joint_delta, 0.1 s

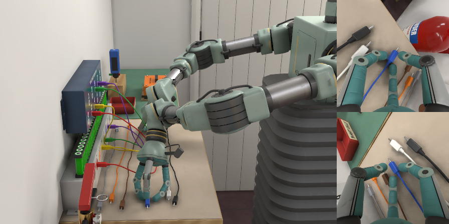R joints 78 15 -101 73 103 -133 7, 589 -219 21, 15 -65 -74, -17 72 -67, 27, tips 0 -22 147, 19 11 146, -18 11 146. L joints 78 20 -102 77 102 -130 5, 584 257 20, 14 65 -75, 16 73 66, 26, tips 0 21 147, 18 -10 147, -19 -10 147. Torso joints 419. Base. Camera 549 1194 635, -2 -93 -37, -100 2 0

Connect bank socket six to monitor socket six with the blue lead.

R498509500501498503499495t500505500i497498500m503498500 L498509501500495504496495t500496500i496502500m504501500 B500500500
